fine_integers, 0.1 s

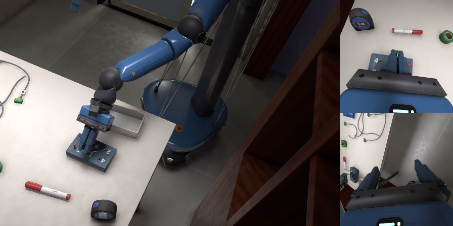R 612 -19 202, 41 28 -87, -10 -93 -35, 94. L 644 545 80, 45 57 -69, 79 -62 0, 8. Camera 654 1027 884, -30 -55 -78, -95 28 17
61158,-1935,20179,-27430,2458,-5701,9400,64399,54457,7990,-23420,-11372,-10045,801

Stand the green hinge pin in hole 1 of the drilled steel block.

61163,-1930,20177,-27429,2457,-5704,9400,64281,54475,7748,-23419,-11416,-10049,580
